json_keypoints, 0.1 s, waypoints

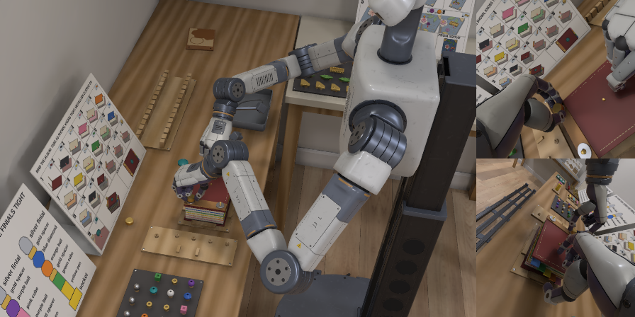R 449 -24 70, 1 18 -98, 9 98 18, 41, tips 15 8 117, 15 86 118, 6 43 74, -10 40 66, -21 39 60. L 494 124 88, -1 1 -100, -98 19 1, 13, tips 19 -34 123, 23 -62 124, 6 -61 124, -10 -40 63, -21 -39 56. Base. Camera 230 1342 1325, 9 -75 -66, -98 -17 6
{"right": {"points": [447.4, -44.6, 188.4, 446.4, -53.6, 64.9, 451.8, 6.5, 75.7], "thumb": [15.2, 8.3, 117.2], "index": [14.8, 85.9, 117.9], "middle": [6.1, 43.3, 74.0], "ring": [-9.8, 40.3, 66.0], "little": [-21.5, 38.8, 59.6]}, "left": {"points": [494.6, 123.0, 207.9, 477.7, 127.2, 88.0, 509.7, 121.2, 87.8], "thumb": [19.3, -34.1, 123.5], "index": [23.4, -61.9, 124.4], "middle": [5.8, -61.3, 123.9], "ring": [-9.6, -40.1, 62.9], "little": [-20.7, -39.0, 56.4]}, "base": [0.0, 0.0, 0.000]}

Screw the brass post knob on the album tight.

{"right": {"points": [447.1, -44.9, 189.0, 446.1, -53.5, 65.6, 451.4, 5.7, 76.2], "thumb": [14.9, 8.6, 117.5], "index": [14.9, 85.8, 118.0], "middle": [6.1, 43.3, 74.1], "ring": [-9.9, 40.3, 65.8], "little": [-21.3, 38.8, 59.7]}, "left": {"points": [496.3, 124.3, 210.1, 486.2, 126.5, 90.1, 505.8, 122.8, 90.1], "thumb": [17.4, -54.7, 115.3], "index": [22.3, -52.0, 121.4], "middle": [5.6, -54.3, 120.8], "ring": [-9.6, -40.2, 60.5], "little": [-19.9, -39.0, 54.1]}, "base": [0.0, 0.1, 0.000]}
